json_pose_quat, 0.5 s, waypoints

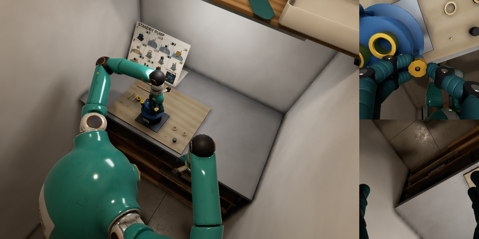R 325 -180 358, 0 0 -100, 0 100 0, 126, tips 0 -75 146, 12 74 147, -12 74 147. L 412 270 182, 0 0 -100, 10 -99 0, 16, tips 0 17 145, 12 -16 146, -12 -16 146. Base. Camera 72 -377 1145, 36 45 -82, 87 -49 11
{"right": {"position": [0.325, -0.180, 0.358], "rotation": [0.000, 0.000, 1.000, 0.000], "gripper": 0.126, "thumb": [0.000, -0.075, 0.146], "index": [0.012, 0.074, 0.147], "middle": [-0.012, 0.074, 0.147]}, "left": {"position": [0.412, 0.270, 0.182], "rotation": [0.002, 0.999, 0.053, 0.002], "gripper": 0.016, "thumb": [0.000, 0.017, 0.145], "index": [0.012, -0.016, 0.146], "middle": [-0.012, -0.016, 0.146]}, "base": [0.000, 0.000, 0.000]}

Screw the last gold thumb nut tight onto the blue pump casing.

{"left": {"position": [0.412, 0.271, 0.182], "rotation": [0.000, 0.971, -0.237, 0.002], "gripper": 0.000, "thumb": [0.000, 0.005, 0.141], "index": [0.012, -0.007, 0.143], "middle": [-0.012, -0.007, 0.143]}}
